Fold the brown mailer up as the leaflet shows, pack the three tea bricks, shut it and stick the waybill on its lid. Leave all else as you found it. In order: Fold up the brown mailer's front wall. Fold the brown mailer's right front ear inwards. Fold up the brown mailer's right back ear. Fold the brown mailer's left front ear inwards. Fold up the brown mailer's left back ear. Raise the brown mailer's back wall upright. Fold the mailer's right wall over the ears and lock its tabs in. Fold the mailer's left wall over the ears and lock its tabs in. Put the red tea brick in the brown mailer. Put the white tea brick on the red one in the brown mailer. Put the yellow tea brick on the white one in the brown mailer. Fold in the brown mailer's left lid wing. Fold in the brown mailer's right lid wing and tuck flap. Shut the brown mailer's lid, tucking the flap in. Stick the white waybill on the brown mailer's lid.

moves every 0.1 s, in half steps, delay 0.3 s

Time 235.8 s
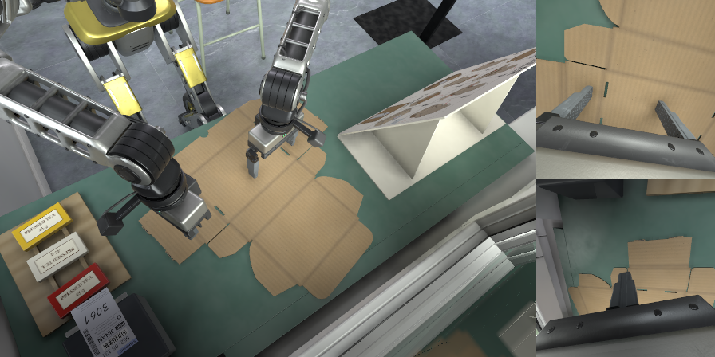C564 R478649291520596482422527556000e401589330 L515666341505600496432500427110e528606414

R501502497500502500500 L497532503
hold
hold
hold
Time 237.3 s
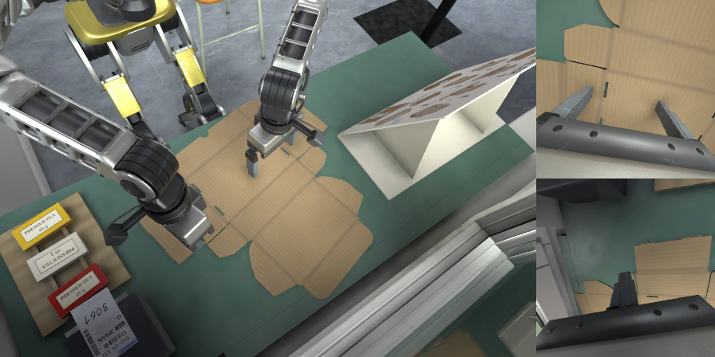C564 R481655286523595478427532561000e405594330 L515666341505600495432500427110e528606414

R508516505
R507512506
R508508505
R509506507500500500500
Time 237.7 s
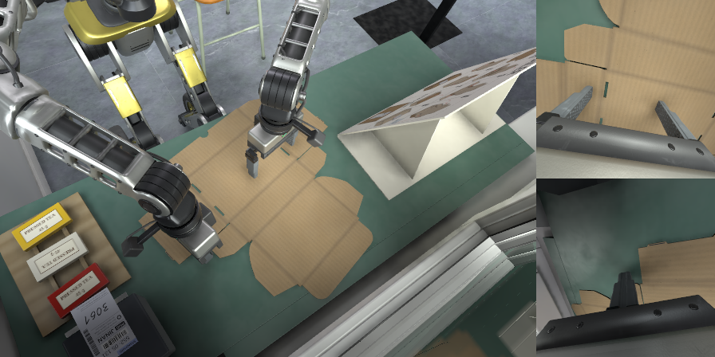C564 R484666284524594476430534563000e408600329 L515666341505600495432500427110e528606414

R513506512
R513506512
hold
R513504512
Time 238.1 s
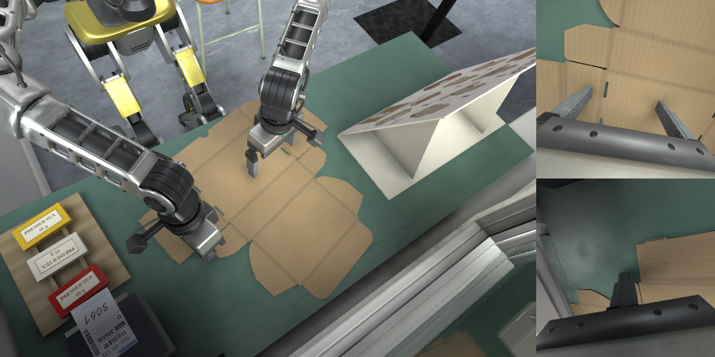C564 R485666286525594476430535562000e409600329 L515666341505600495432500427110e528606414

R513500512
R513494512
R514484514
R516476515
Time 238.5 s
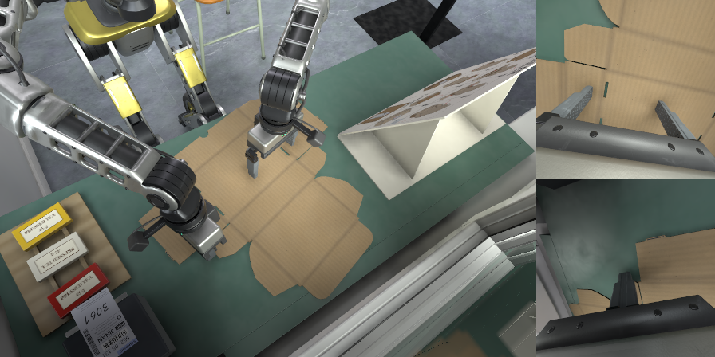C564 R485666286524594474430535563000e409599329 L515666341505600495432500427110e528606414

R520472520506498498500
R524470525506498500500
R523470521509498501500
R523472521515500501500
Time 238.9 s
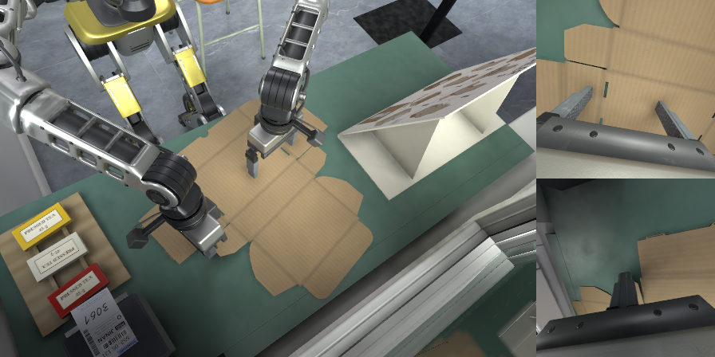C564 R486663286523594474430535563000e409597330 L515666341505600495432500427110e528606414

R533490531525500497500
R540506539532498495500
R538510539535496491500
R537506538535496491500
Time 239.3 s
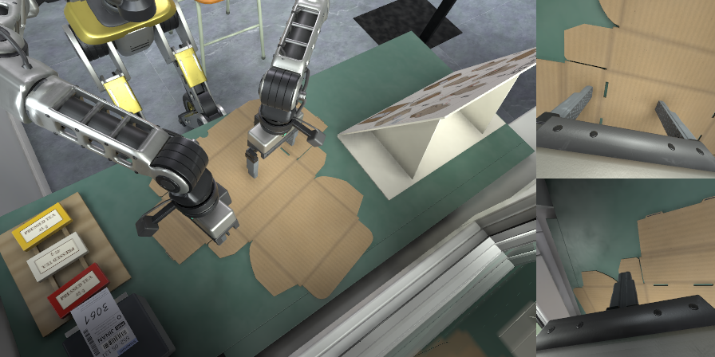C564 R491656292524595481430530564000e413596332 L515666341505600495432500427110e528606414

R534514534533496492500
R533526533529496492500
R526532525519498495500
R519534517510498498500
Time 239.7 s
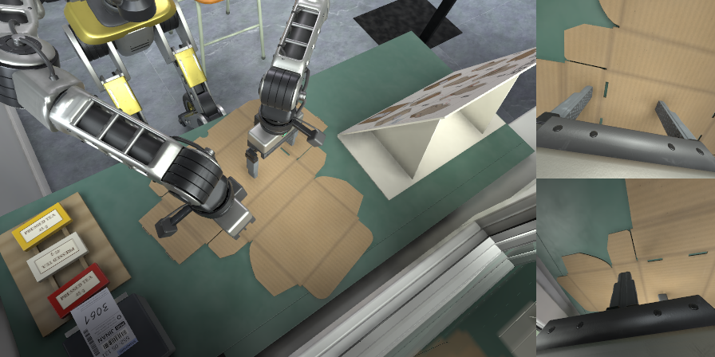C564 R499656301529596506429517569000e421603334 L515666341505600495432500427110e528606414

R512528509504498501500
R507520502
R504512499
R502506499
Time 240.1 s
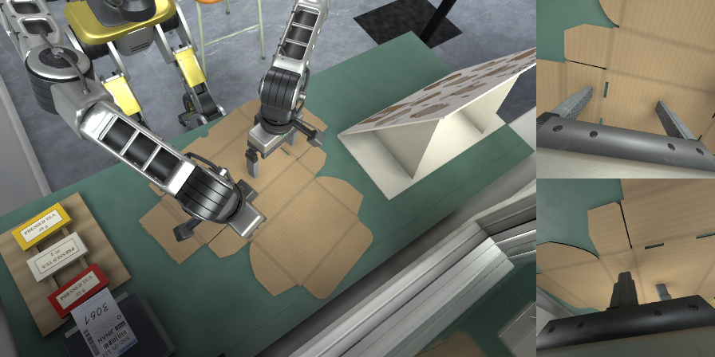C564 R504662307532592521428509569000e429611338 L515666341505600495432500427110e528606414

hold
hold
R483464494499500503500
R466428493497500503500
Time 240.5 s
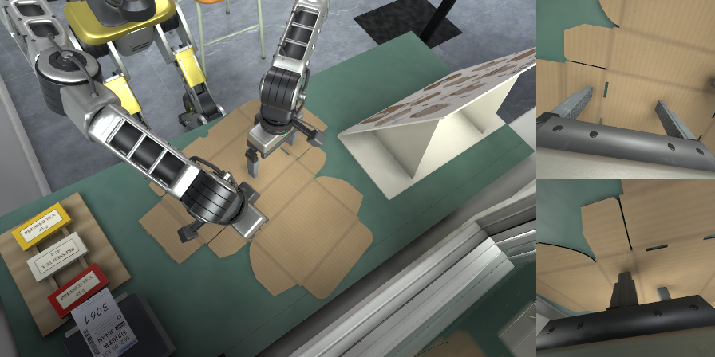C564 R505665307532592522428508569000e430612338 L515666341505600495432500427110e528606414

R452428509498500505500e430430470
R446452528498500507500
R441478547500500506500
R437500566502498506500
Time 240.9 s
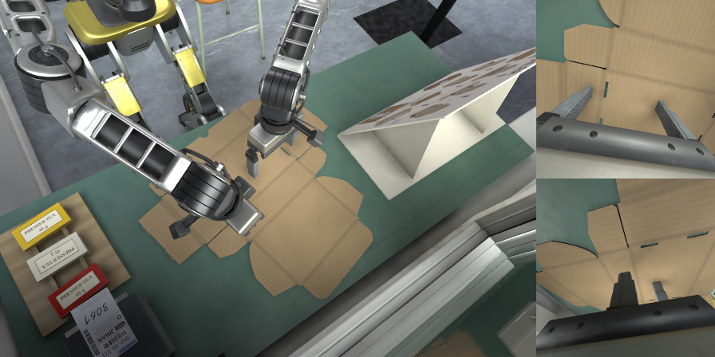C564 R501656307531593520428509569000e424606335 L515666341505600495432500427110e528606414

R434514575502498506500
R434516577502498506500
R439516578503498508500
R445518582505498507500e451482501
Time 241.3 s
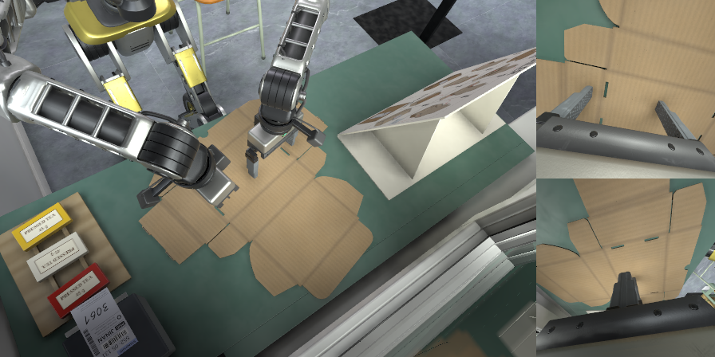C564 R488650317527594520427506569000e405595330 L515666341505600495432500427110e528606414

R451520586507496506500
R455522587507496508500
R468540571507498506500
R481562547504498505500
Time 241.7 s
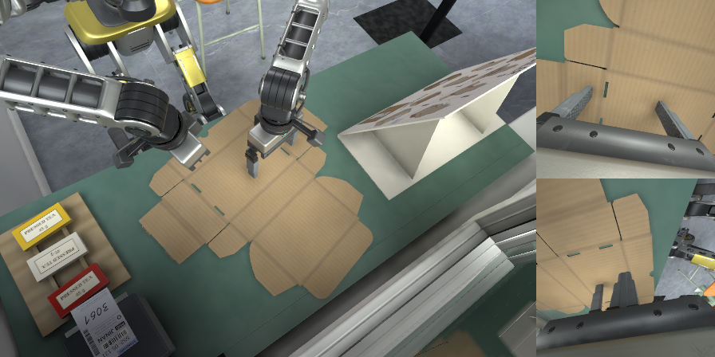C564 R474653334523595521427503568000e391591328 L515666341505600495432500427110e528606414

R491558522
R502536506
R507520495
R509510490
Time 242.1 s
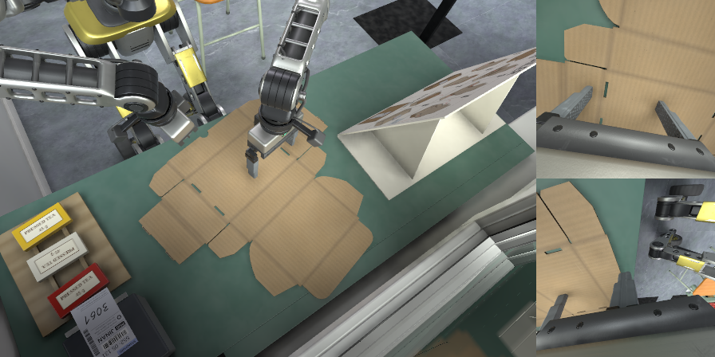C564 R466661350519595524425498567000e387591328 L515666341505600495432500427110e528606414

R509506490
R511504490
R513504489e511496502
R514504486
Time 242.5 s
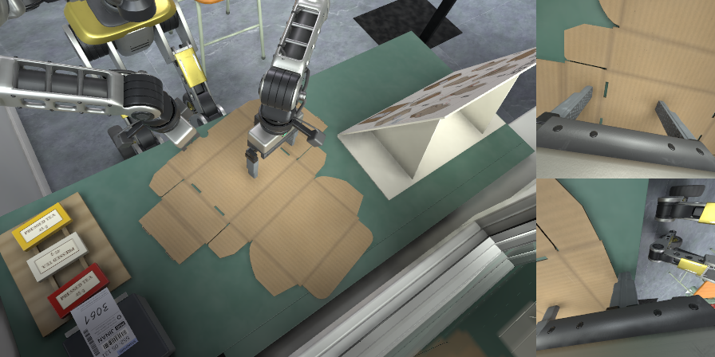C564 R467666350518595525425497566000e389594327 L515666341505600495432500427110e528606414

R516504486
hold
R514498486
R514494486
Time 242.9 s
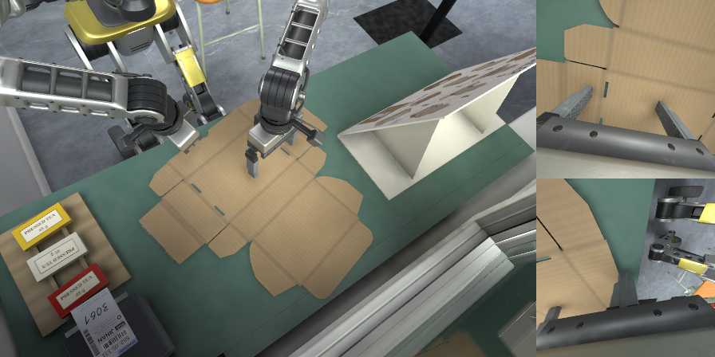C564 R468666349517595526425495566000e390593327 L515666341505600495432500427110e528606414

R515486488
R516480490
R517478489
R517478489
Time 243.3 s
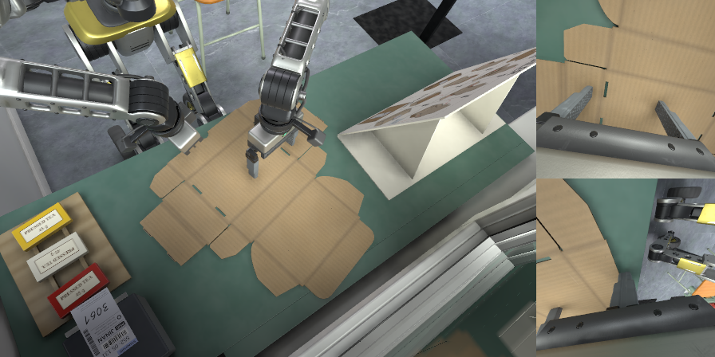C564 R468666348516595526425494566000e391593327 L515666341505600495432500426110e528606414

R517482489
hold
R503494503
R487496517
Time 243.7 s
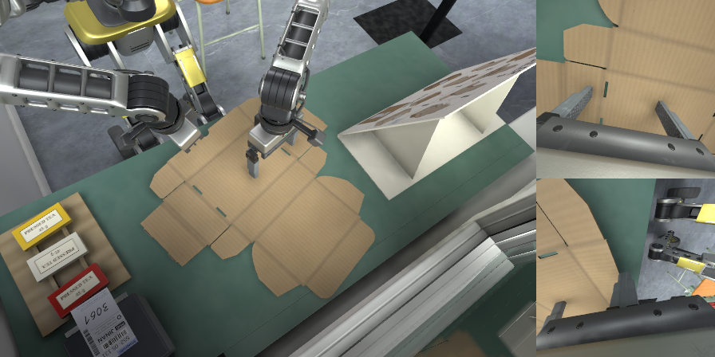C564 R469663348516595526425495566000e391592328 L515666341506600495433500426110e528606414

R483506519
R490520508502500499500
R500528500
R504528494
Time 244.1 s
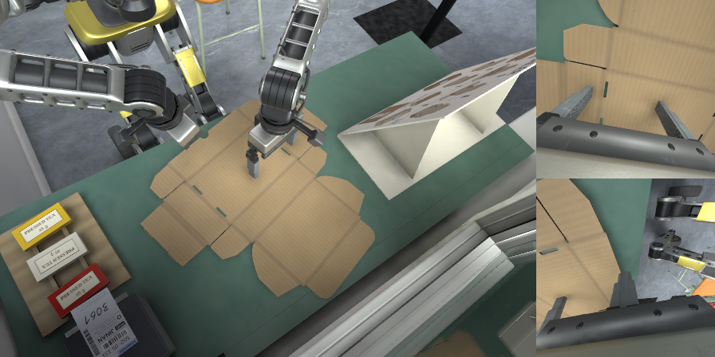C564 R468661349518595525425496566000e389591328 L515666341505600495433500426110e528606414

R504518494
hold
hold
R509502490498498501500
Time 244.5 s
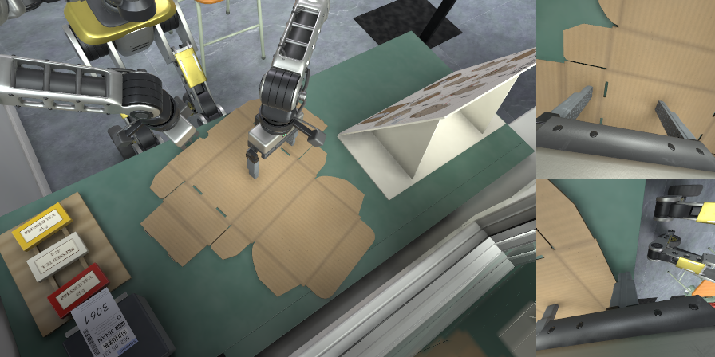C564 R467666350518595526425496566000e388593327 L515666341505600495433500426110e528606414

R515504482498496501500
R515504484
R512502487
R512500487499500496500
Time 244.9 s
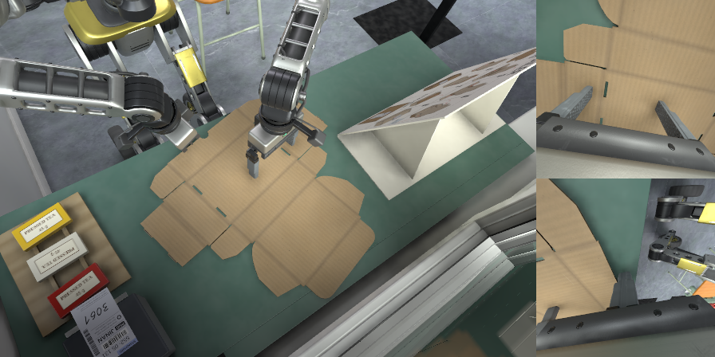C564 R468666349518595525425497566000e389594327 L515666341505600495433500426110e528606414

R512496487495502493500
R511490490491504488500e487482505
R511484490488506485500
R515480488486508484500
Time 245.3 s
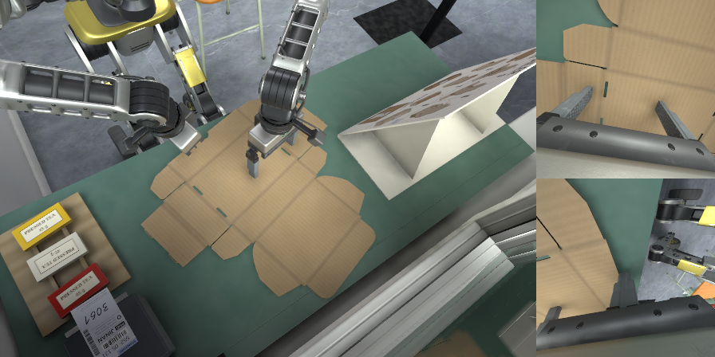C564 R468666348516595526423496564000e391595327 L515666341505600495433500426110e528606414

R516478486488508483500
R521474482488506485500
R524474478491506486500
R530476476494504489500
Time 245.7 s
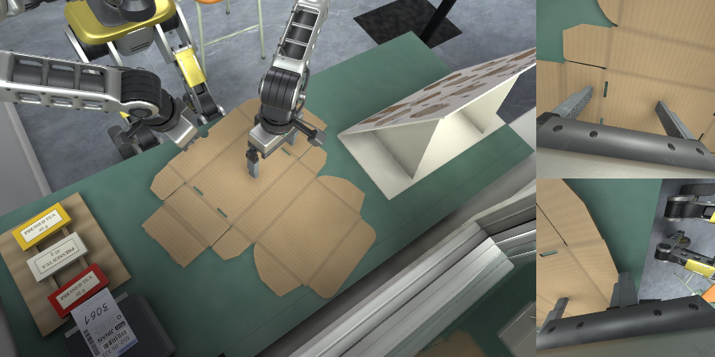C564 R469664347524595519426506567000e388591328 L515666341506600495433500426110e528606414

R533482473
R539492467506500493500
R546504462514500491500
R549510459511502490500
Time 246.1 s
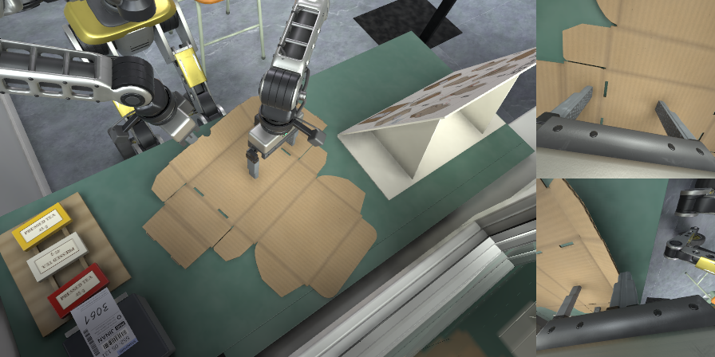C564 R472659345531594513428515568000e386589329 L515666341506600495433500426110e528606414

R544518463503504490500
R537504467498504488500
R532506471495504491500
R529508474493506492500
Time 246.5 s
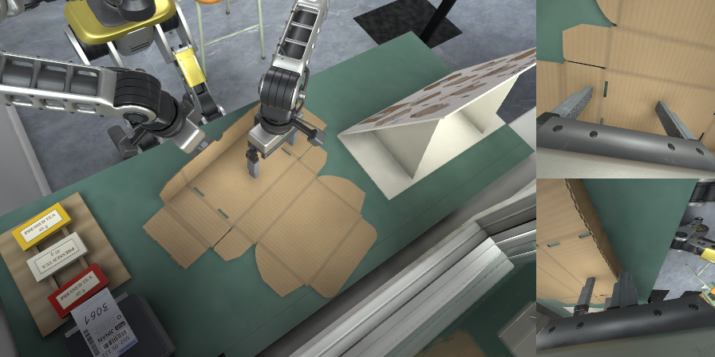C564 R479656339536591519429513569000e389593327 L515666341506600495433500426110e528606414

R522508479493506492500
R514506486495504493500
hold
hold
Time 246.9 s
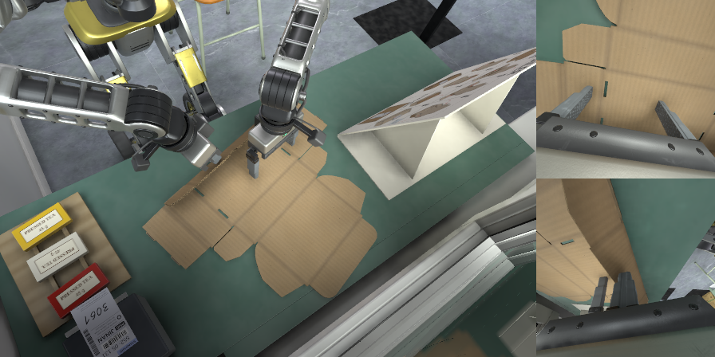C564 R485658334541590516431519570000e392595327 L515666341506600495433500426110e528606414

hold
hold
R469500503492500503500e474478505
R432500512484498508500
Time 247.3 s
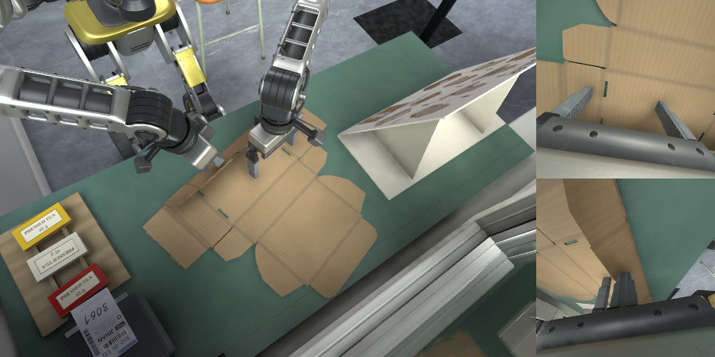C564 R486658333543589514433521571000e392595327 L515666341506600495433500426110e528606414

R414508510483496511500
R416512497483496511500
R425520470483494511500
R438528446483492512500
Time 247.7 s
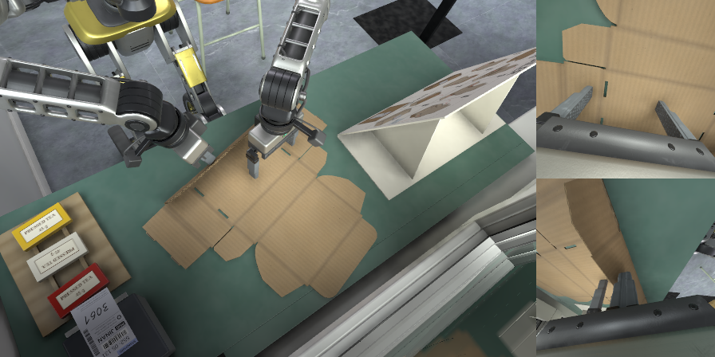C564 R479658334541591509432524569000e387591328 L515666341506600495433500426110e528606414

R444534433483492512500
R453530434484492510500
R480512450491492505500e486520497
R507494466
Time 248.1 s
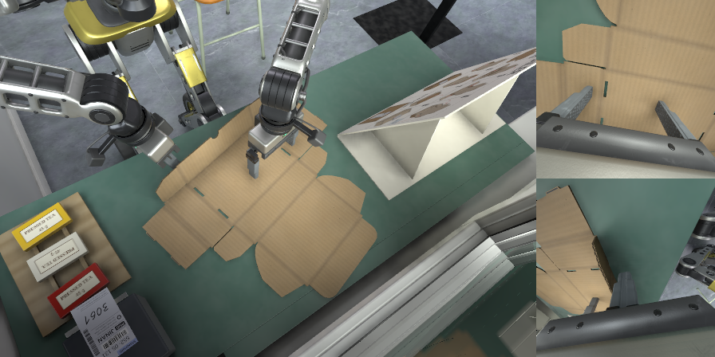C564 R463662329534594499427527562000e375591329 L515666341506600495433500426110e528606414

R527480469501494502500
R538474469503490503500
R551476477504488501500
R559478487504488501500
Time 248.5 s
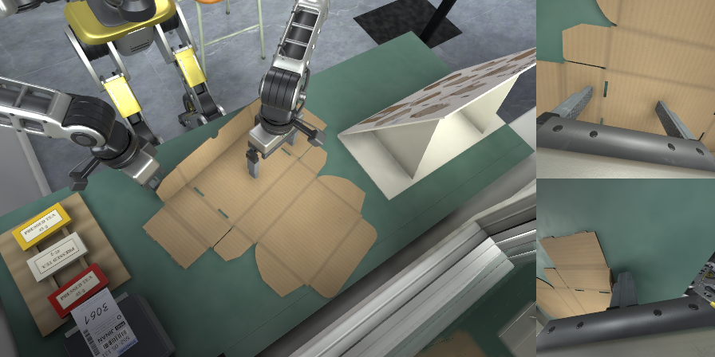C564 R458664318530595493423529556000e372595328 L515666341505600495433500426110e528606414

R559480504504488501500
R556484518504488499500
R545492530507488495500
R535496536511490494500
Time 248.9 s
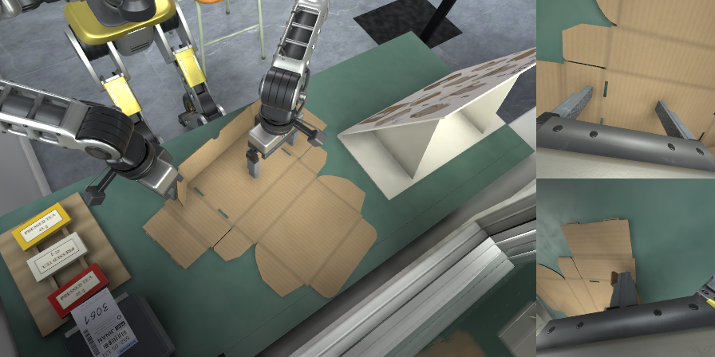C564 R467659313529596499418526550000e382594327 L515666341505600495433500426110e528606414

R525502540510490492500
R517508541510490492500
R508512540510492492500e493506498
R502514535508492493500
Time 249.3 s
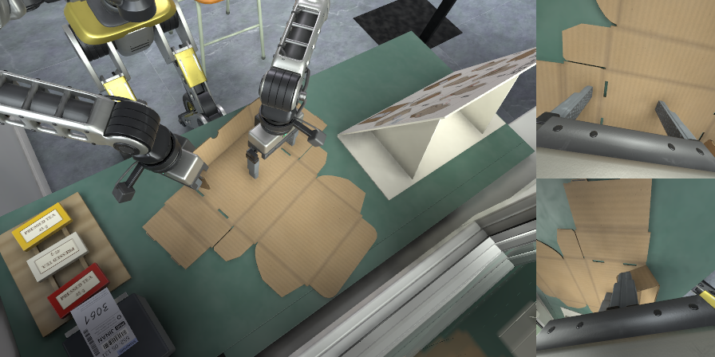C564 R477656319531595506414525544000e390595327 L515666341505600495433500426110e528606414

R499512526507494495500
R497510516505496496500
R498508507
hold
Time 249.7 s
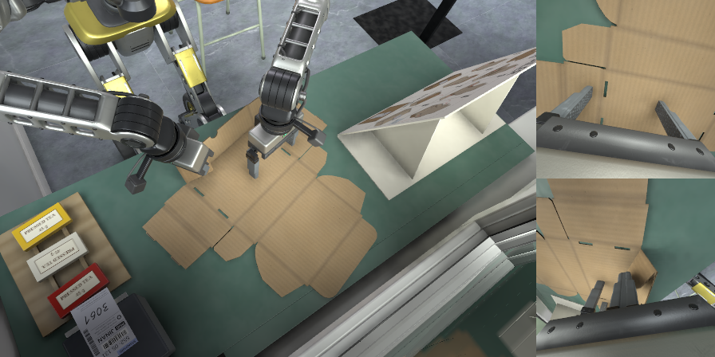C564 R479658328536592514413528540000e389596326 L515666341505600495433500426110e528606414

hold
hold
R511470477500510511500
R520440455498518518500
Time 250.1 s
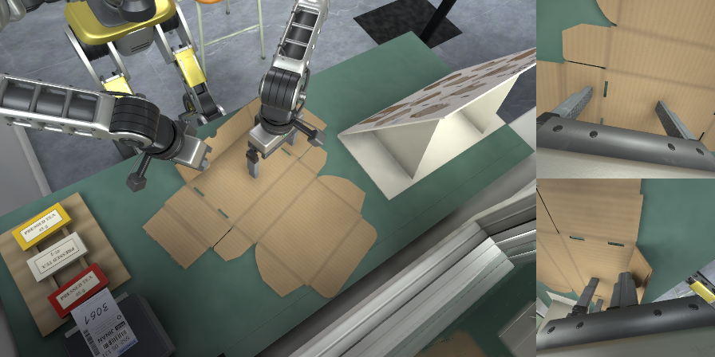C564 R479659330537591517412529539000e387598326 L515666341505600495433500426110e528606414

R523440434491522516500
R517460417486524514500
R511478402482524509500
R509494397479524506500e538488510
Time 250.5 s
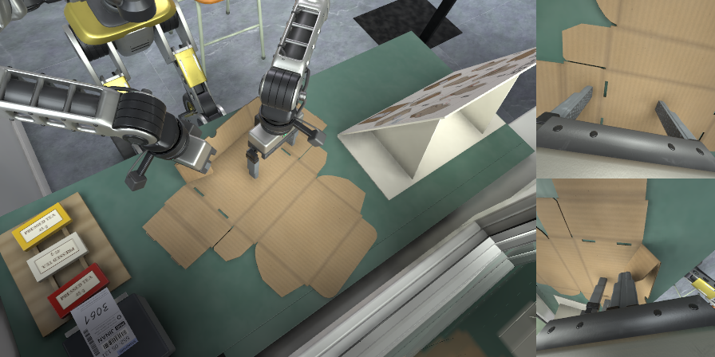C564 R481652326532594514414523545000e392594327 L515666341505600495433500426110e528606414

R509506397478522504500
R510512398477518502500
R510536405479512501500
R513558419483506500500
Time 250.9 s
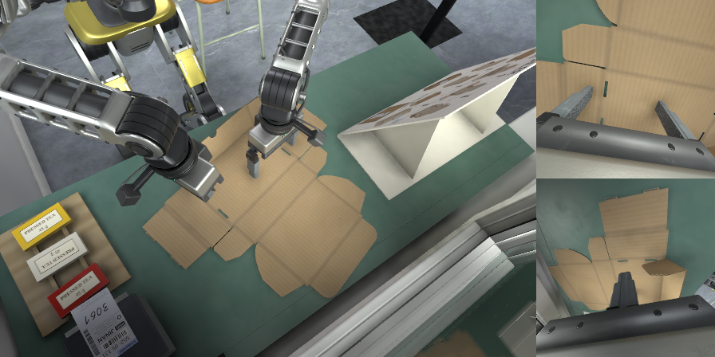C564 R483646306526596496421523557000e400590330 L515666341505600495433500426110e528606414

R514576444489502498500
R512584468490500497500
R510566486
R508538499
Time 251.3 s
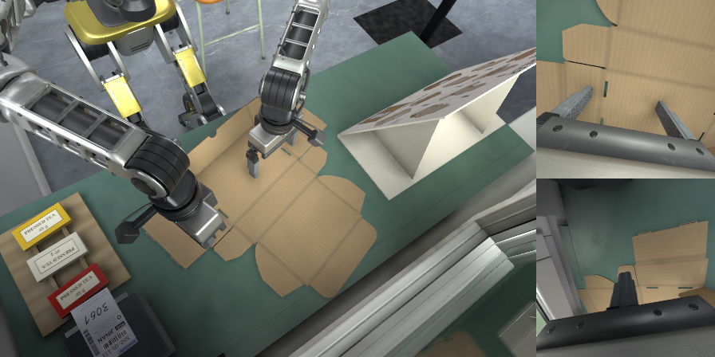C564 R485653286524595480427531561000e409596330 L515666341505600495433500426110e528606414

R506516504
R507510506
R509508507
R510508509
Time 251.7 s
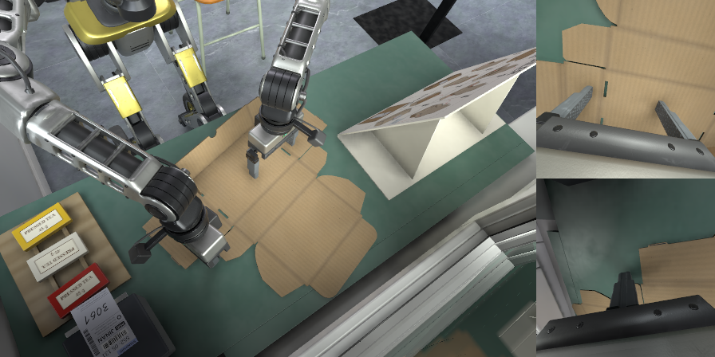C564 R487665283525594476427535559000e411602329 L515666341505600495433500426110e528606414

R510506509
R510504511
R511504513
R511502513
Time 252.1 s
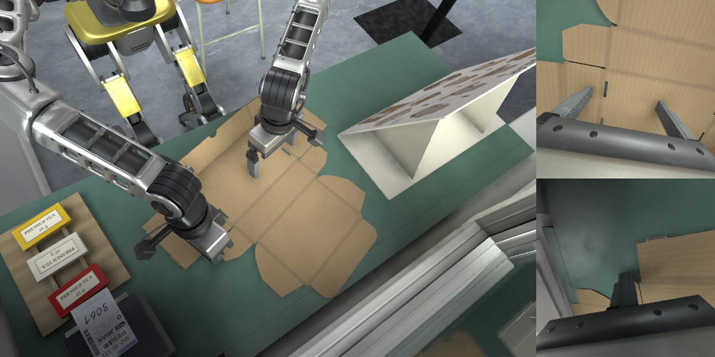C564 R489666284525594476427535559000e412603330 L515666341505600495433500426110e528606414

hold
hold
R513500512
R513498512
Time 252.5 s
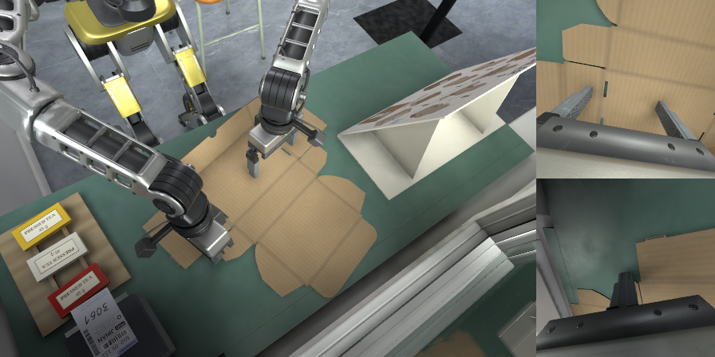C564 R488666284524594475428535560000e412602330 L515666341505600495433500426110e528606414

R513494512
R513490512
R514486514
R513484512
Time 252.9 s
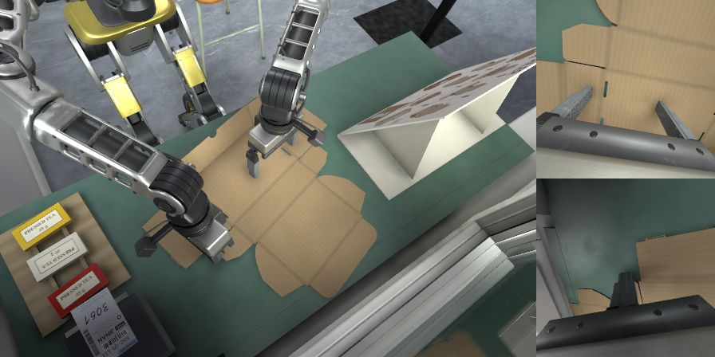C564 R488666284524594474428535559000e412602330 L515666341505600495433500426110e528606414

hold
R512500510
hold
hold
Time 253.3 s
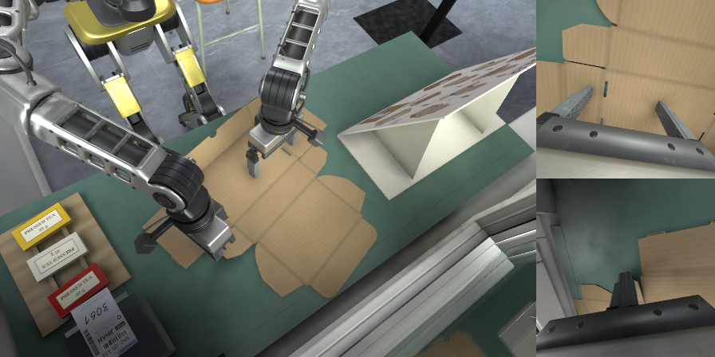C564 R489662285524594475427535559000e412600330 L515666341505600495433500426110e528606414

R513496512
R516490515
R520484518
R513478512
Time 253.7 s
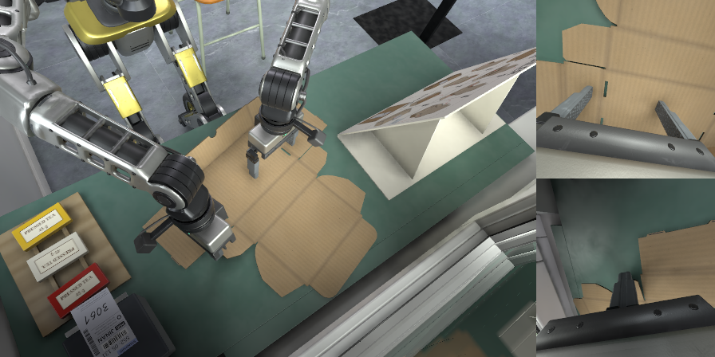C564 R489662285524594475427535559000e412600330 L515666341505600495433500426110e528606414

R514476514506500498500
R520482520509500495500
R528494530518500491500
R533506539526498489500
